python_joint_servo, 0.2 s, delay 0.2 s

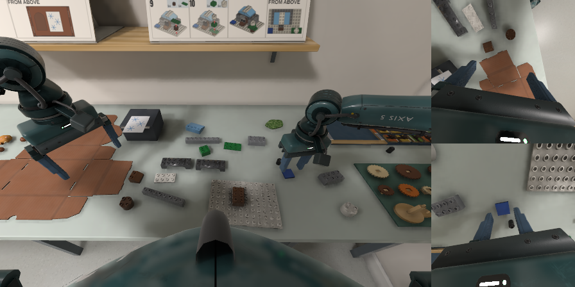R joints 101 54 -112 113 -89 75 -131, 414 -232 43, -1 0 -100, -15 99 0, 45. L joints 102 71 -91 124 -81 96 -76, 360 291 152, 0 0 -100, -78 62 0, 110. Torso joints 305. Base. Head 0 46. Camera 110 0 454, 70 0 -72, 0 -100 0
right.servo_j([1.755, 0.938, -1.960, 1.975, -1.554, 1.311, -2.283])
right.gripper.move(0.045)
left.servo_j([1.784, 1.248, -1.594, 2.162, -1.412, 1.680, -1.321])
left.gripper.move(0.110)
torso.move(0.305)
base.move(0.000, 0.000, 0.000)
head.move(0.000, 0.799)

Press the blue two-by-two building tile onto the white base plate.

right.servo_j([1.705, 0.927, -1.977, 1.961, -1.600, 1.267, -2.244])
